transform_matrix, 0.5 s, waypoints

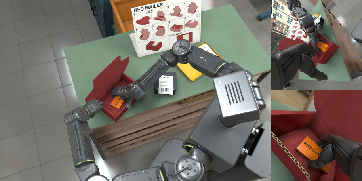R 538 11 17, 0 0 -100, 99 14 0, 53, tips 13 7 105, 17 73 106, 3 73 105, -11 72 102, -23 70 92. L 549 188 159, 26 -2 -97, 16 99 2, 72, tips 13 3 104, 18 -81 105, 3 -82 105, -11 -82 102, -23 -82 89. Base. Camera 165 423 1246, 24 -37 -90, -81 -58 2
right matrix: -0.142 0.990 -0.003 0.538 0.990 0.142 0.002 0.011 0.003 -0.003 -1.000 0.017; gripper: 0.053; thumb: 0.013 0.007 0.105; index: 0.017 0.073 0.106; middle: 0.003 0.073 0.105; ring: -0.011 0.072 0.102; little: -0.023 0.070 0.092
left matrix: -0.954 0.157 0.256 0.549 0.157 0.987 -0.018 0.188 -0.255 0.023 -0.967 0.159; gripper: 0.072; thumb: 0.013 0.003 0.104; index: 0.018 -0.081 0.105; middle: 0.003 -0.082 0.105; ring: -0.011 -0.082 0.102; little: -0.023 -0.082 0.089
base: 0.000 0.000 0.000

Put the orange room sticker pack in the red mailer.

right matrix: -0.142 0.990 -0.003 0.537 0.990 0.142 0.003 0.011 0.003 -0.003 -1.000 0.029; gripper: 0.062; thumb: 0.013 0.001 0.105; index: 0.018 0.078 0.106; middle: 0.003 0.078 0.105; ring: -0.011 0.078 0.102; little: -0.023 0.076 0.091
left matrix: -0.954 0.157 0.256 0.549 0.158 0.987 -0.017 0.188 -0.255 0.025 -0.967 0.159; index: 0.017 -0.081 0.105; middle: 0.003 -0.081 0.105
